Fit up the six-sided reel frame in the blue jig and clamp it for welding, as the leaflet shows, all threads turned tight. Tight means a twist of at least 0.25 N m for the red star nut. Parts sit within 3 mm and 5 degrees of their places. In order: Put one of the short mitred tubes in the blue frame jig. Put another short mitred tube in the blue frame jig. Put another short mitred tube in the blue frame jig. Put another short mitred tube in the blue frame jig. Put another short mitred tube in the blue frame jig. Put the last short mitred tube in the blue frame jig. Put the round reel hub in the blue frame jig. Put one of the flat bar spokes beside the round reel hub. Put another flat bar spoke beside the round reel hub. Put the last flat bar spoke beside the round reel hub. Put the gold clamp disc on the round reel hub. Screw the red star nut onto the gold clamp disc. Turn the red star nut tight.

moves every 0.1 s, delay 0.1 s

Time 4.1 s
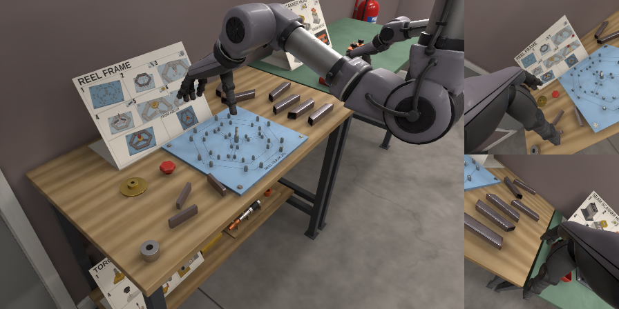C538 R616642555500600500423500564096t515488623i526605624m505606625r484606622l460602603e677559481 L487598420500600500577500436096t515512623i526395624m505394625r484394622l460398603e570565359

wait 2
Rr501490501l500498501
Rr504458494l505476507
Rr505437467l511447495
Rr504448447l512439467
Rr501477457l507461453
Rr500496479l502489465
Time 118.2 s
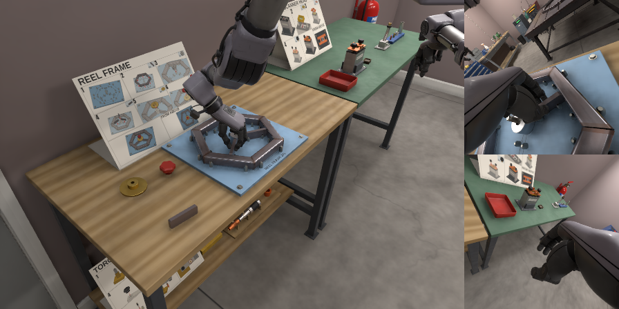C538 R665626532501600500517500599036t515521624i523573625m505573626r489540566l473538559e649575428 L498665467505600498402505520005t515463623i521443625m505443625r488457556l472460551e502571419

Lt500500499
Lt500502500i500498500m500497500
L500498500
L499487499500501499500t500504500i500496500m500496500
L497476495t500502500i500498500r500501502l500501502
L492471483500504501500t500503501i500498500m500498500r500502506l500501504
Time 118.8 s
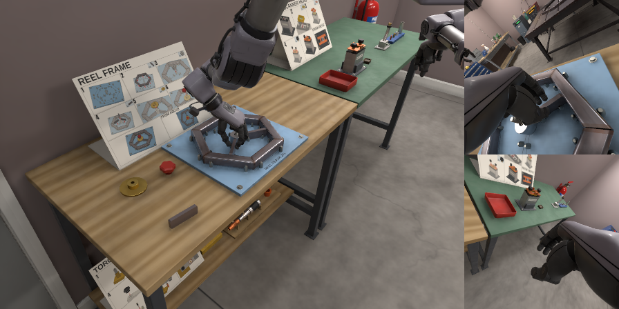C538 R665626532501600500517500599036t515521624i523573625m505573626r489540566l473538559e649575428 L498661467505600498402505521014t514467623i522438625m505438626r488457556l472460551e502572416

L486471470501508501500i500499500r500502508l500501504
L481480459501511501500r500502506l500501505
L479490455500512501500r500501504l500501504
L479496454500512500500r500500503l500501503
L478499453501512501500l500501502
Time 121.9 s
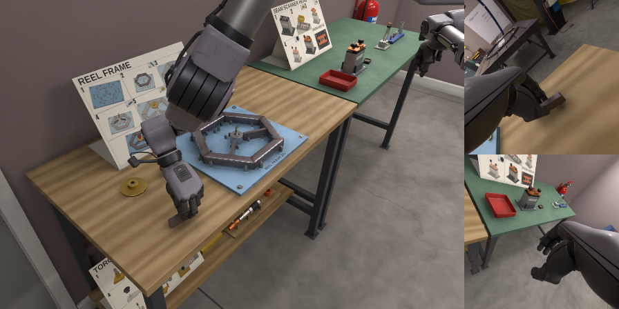C538 R665626532501600500517500599036t515521624i523573625m505573626r489540566l473538559e649575428 L466667397500600500434500575007t515466625i521444626m505443627r489460566l473463559e485564371

Lt505462481i499517491m500517490
Lr500500497
Li499518491m500518490r500500497l500500498
L500498500l500500498
L500488500r500500497l500500498
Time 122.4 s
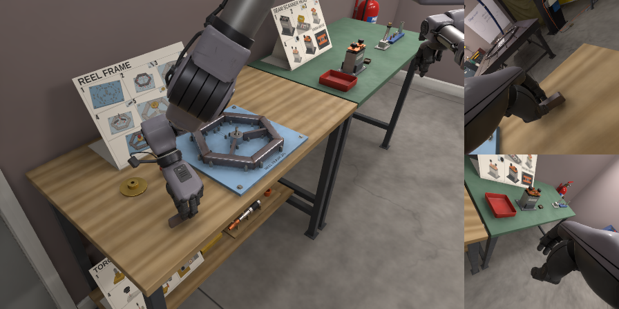C538 R665626532501600500517500599036t515521624i523573625m505573626r489540566l473538559e649575428 L466668397500600500434500575004t514463624i521444625m505444625r489460562l473463556e485564372

L499476500500499500500r500499497l500499498
L500465503500497500500
L502458510500495500500r500499497l500499498
L505464520500490499500
L508475529500485499500
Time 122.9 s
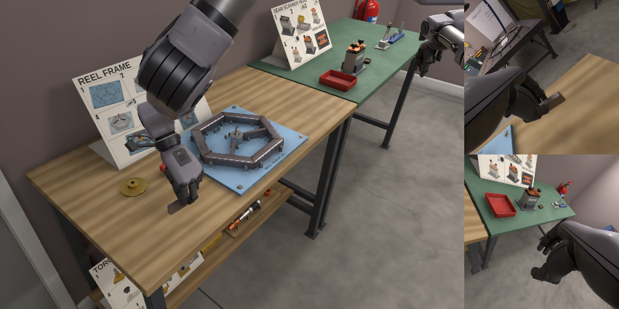C538 R665626532500600500517500599036t515521624i523573625m505573626r489540566l473538559e650575428 L466654399499600500431499572004t514463624i521444625m505444625r488459558l473462553e475553364

L509487534500483499500t506465482r500499499l500499499
L509494536500482499500
L509497536500481499500
L509499536500482500500
L508500535500482500500
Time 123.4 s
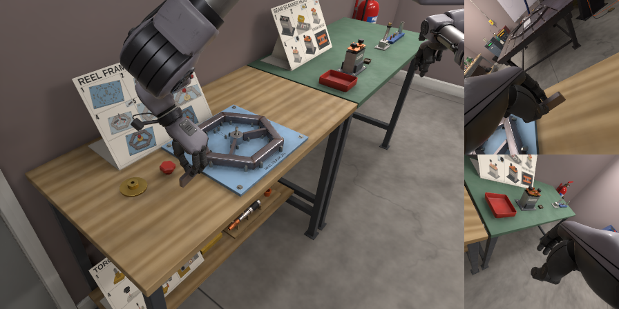C538 R665626532501600500517500599036t515521624i523573625m505573626r489540566l473538559e649575428 L471646417500600500412500547004t514463624i521444625m505444625r488457556l472461552e471552370

L509499535501482500500
L509499536501482500500
L509499536500482500500
L508500535500482500500
L509500535501482500500
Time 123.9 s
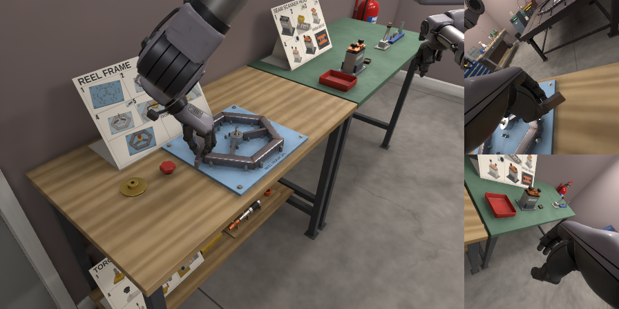C538 R665626532501600500517500599036t515521624i523573625m505573626r489540566l473538559e649575428 L475646435500600500402500518004t514463624i521444625m505444625r488457556l472461552e474557379

L509499535501482500500
L509499536500482500500
L508499535500482500500
L509499535501482501500
L509499536501482501500
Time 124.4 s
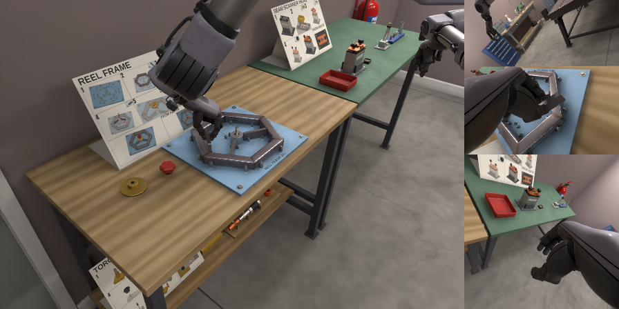C538 R665626532501600500517500599036t515521624i523573625m505573626r489540566l473538559e649575428 L480646457500600499402500480004t514463624i521444625m505444625r488457556l472461552e479563387

L509499536501482500500
L509499536500482500500
L509500535500481500500
L510500536501482500500
L508502534501483501500
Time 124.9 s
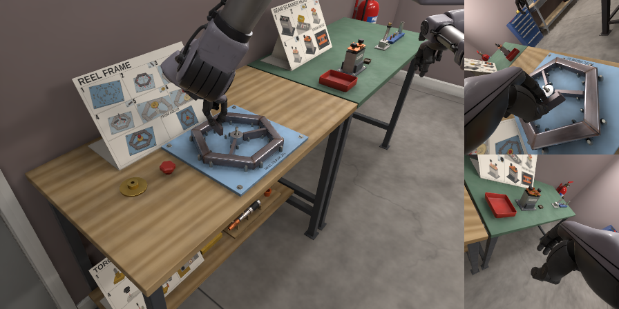C538 R665626532501600500517500599036t515521624i523573625m505573626r489540566l473538559e649575428 L485646477500600500415500447004t514463624i521444625m505444625r488457556l472461552e486568396

L508506534500483501500
L508511529500485500500
L505516521501489500500
L502519512501493501500
L501514505
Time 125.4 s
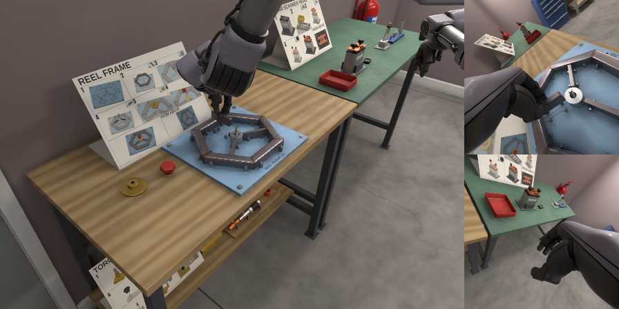C538 R665626532501600500517500599036t515521624i523573625m505573626r489540566l473538559e649575428 L488651493501600500434500425004t515463624i521444625m505444625r488457556l472460552e496572408

L501506501
hold
hold
hold
hold
L500502500500502500500
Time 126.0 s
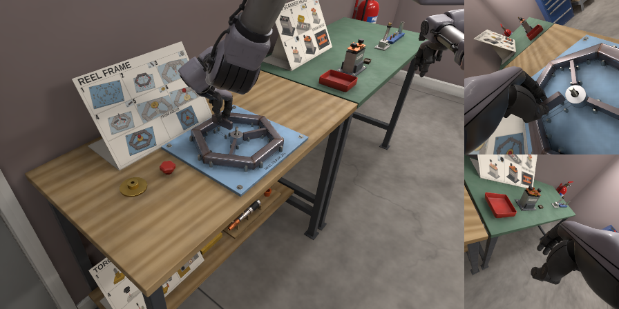C538 R665626532501600500517500599036t515521624i523573625m505573626r489540566l473538559e649575428 L489655494500600500436500423004t515463624i521444625m505444625r488457556l472461552e498572410

L501504500500503500500
L501507500
L500509500
L500510500
L500511500
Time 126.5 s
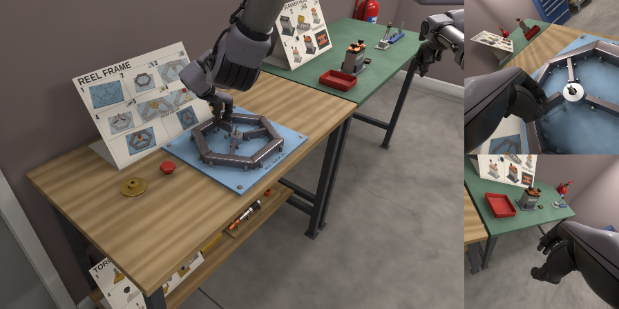C538 R665626532501600500517500599036t515521624i523573625m505573626r489540566l473538559e649575428 L489658494500600500434500425004t514463624i521444625m505444625r488457556l472461552e499572413

L500510500
L500508501
L500507500
L500505500t505473488i499515494m500514493l500499499
L500503500t502490497i500505498m500505498l500500499
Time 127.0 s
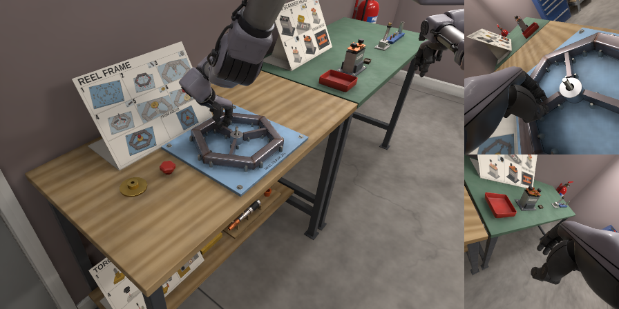C538 R665626532501600500517500599036t515521624i523573625m505573626r489540566l473538559e649575428 L489664494500600500434500425004t514463624i521444625m505444625r488457556l472460552e500571418

L500502500t500501500i500499500m500499500l500501500
Ll500501501
L500501500t499500500i500499500m500499500
Lt500500499i500499500m500499500
Lt500502500i500497500m500497500
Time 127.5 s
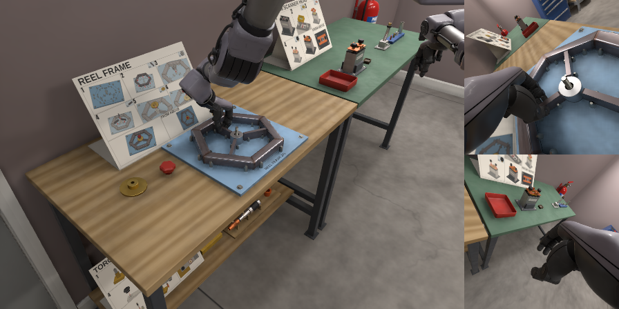C538 R665626532501600500517500599036t515521624i523573625m505573626r489540566l473538559e649575428 L489665494500600500434500425008t515466624i521442625m505443626r488457556l472461552e500571419

Lt500503500i500496500m500496500
Lt500501500i500499500m500499500
L499491500t500503500i500498500m500497500r500501502l500500502
L499478499500499500500t500499500i500500499m500499500r500501505l500501504
L494471494499495500500t500503500i500496500m500496500r500501505l500501505
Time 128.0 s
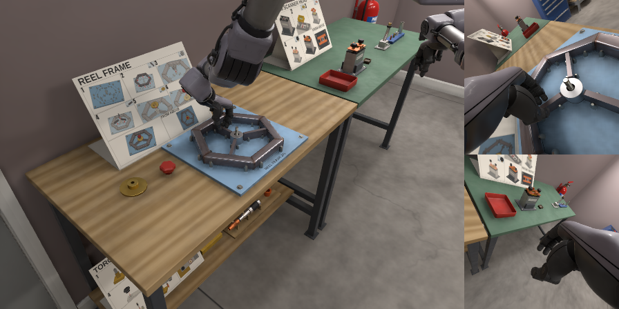C538 R665626532501600500517500599036t515521624i523573625m505573626r489540566l473538559e649575428 L489662495500600500434500425015t515469624i522439625m505439626r488458557l473461553e500571417

L489469488499490500500t500506500i501493500m500494499r500501506l500501505
L484476483500485500500t500510500i501490500m500491499r500501505
L482487481500483499500t500509500i501491500m500491500r500501504l500500502
L481495480500482499500l500500501
L480499480500481500500r500500501
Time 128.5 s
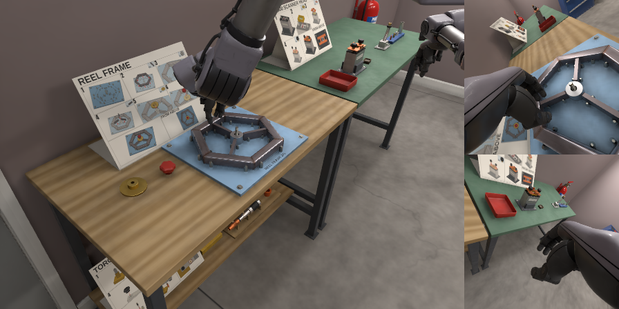C538 R665626532500600500517500599036t515521624i523573625m505573626r489540566l473538559e650575428 L481650487500600499454499411034t515478624i523428625m505429625r489460565l473462559e493572397

L480501479500481500500r500500501
L480500480501482500500
L480500480501481500500
L480501479500481500500
L481500480500481501500
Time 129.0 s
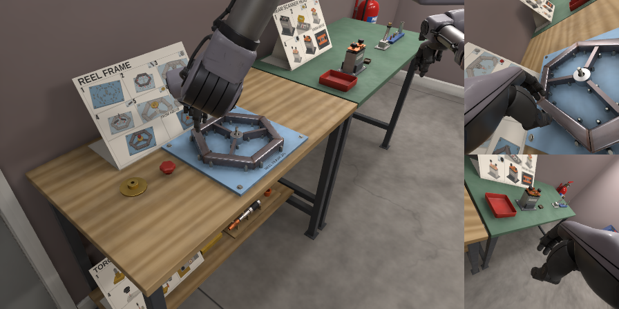C538 R665626532500600500517500599036t515521624i523573625m505573626r489540566l473538559e650575428 L470650475500600500488500401037t514479624i523427625m505427625r489460566l473462559e489569382

L480500480500481501500
L480501480500482500500
L480501480500481500500
L480500480500481500500
L481500480500481500500
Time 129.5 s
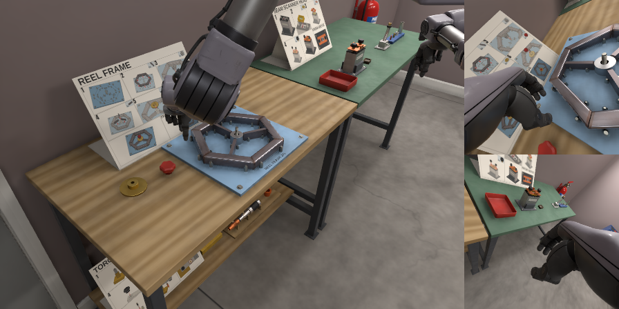C538 R665626532500600500517500599036t515521624i523573625m505573626r489540566l473538559e650575428 L460650464500600500524500403037t514479624i523427625m505427625r489460566l473462559e488565372

L480501480500481501500
L480501479500481501500
L480500480500481500500
L480500480500481500500
L480501480500481500500
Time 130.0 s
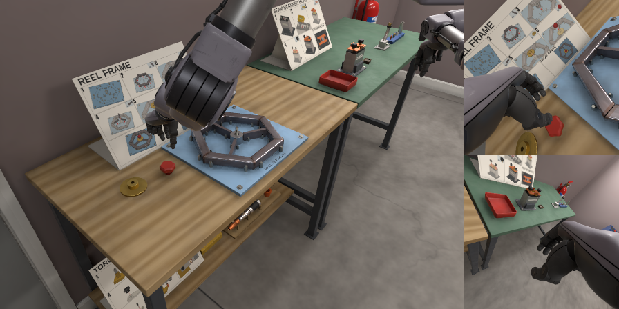C538 R665626532500600500517500599036t515521624i523573625m505573626r489540566l473538559e650575428 L449650452500600500557500418037t514479624i523427625m505427625r489460566l473462559e486562366

L480501480500481500500
L480500480500481500500
L480500480500481500500
L480500480500481501500
L480500479500481501500
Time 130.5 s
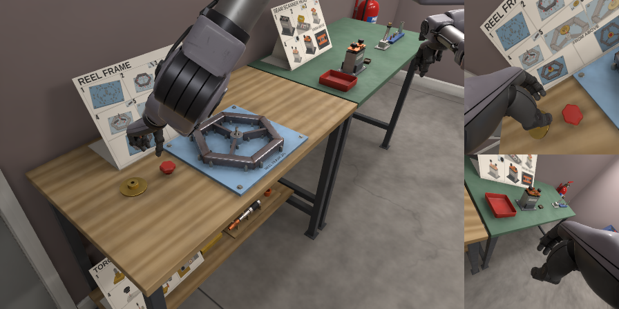C538 R665626532500600500517500599036t515521624i523573625m505573626r489540566l473538559e650575428 L438650441500600500582500443037t514479624i523427625m505427625r489460566l473462559e483558362

L480502480500481500500
L480504480499481500500
L482511482499483500500
L485520484500485500500
L489526489500489500500
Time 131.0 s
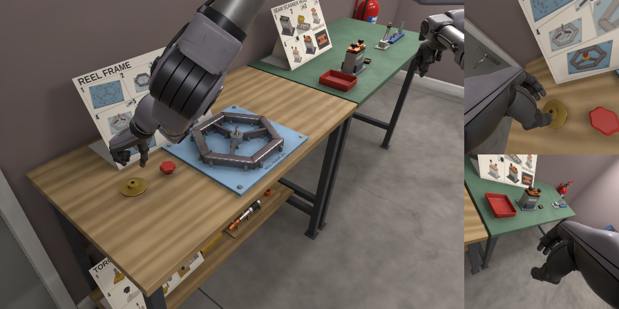C538 R665626532500600500517500599036t515521624i523573625m505573626r489540566l473538559e649575428 L428652431500600500596499472037t514479624i523427625m505427625r489460566l473462559e481558363

L494528494500494501500
L498521498
L500510499
hold
L500500500
